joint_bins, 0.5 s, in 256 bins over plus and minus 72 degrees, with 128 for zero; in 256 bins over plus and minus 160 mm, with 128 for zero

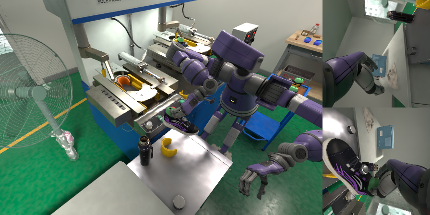R joints 146 29 -108 122 57 -97 51, 514 -130 272, 28 -69 -67, 93 38 0, 23, tips 17 28 124, 20 67 125, 5 66 125, -13 62 121. L joints 144 78 -121 111 44 -21 6, 607 331 250, 72 27 -64, -57 76 -32, 57, tips 15 -11 124, 21 -83 126, 4 -83 125, -12 -83 122. Torso joints 426. Camera 1021 241 887, -53 -50 -68, -71 71 3

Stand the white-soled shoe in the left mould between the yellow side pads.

136 172 122 135 120 152 93 23 128 128 128 128 128 128 128 128 128 128 128 128 128 128 128 128 128 128 128 153 128 128 128 128 128 128 128 128 128 128 128 128 128
